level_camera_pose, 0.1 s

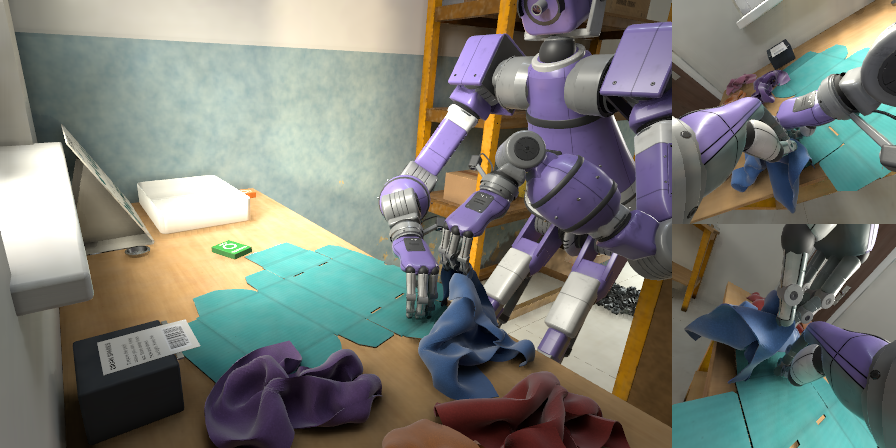R 167 399 678, 3 94 -34, 7 -34 -94, 0, tips 13 51 121, 22 46 124, 4 51 124, -13 51 122. L 221 316 707, -6 100 8, 78 -1 63, 0, tips 26 -47 122, 20 -60 125, 7 -46 125, -12 -49 121. Base. Camera 1155, 1 33 94, 100 -2 0
R542600419503594466507466406000t500500500i500500500m500500500r500500500 L555579427494600508578499563000t500500500i500500500m500500500r500500500 B500500500

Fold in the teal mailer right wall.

R542606421502595469508469405000t505520489i497487494m501491496 L555577426494600508578499563000t493476487i500518492m498508495r501502499
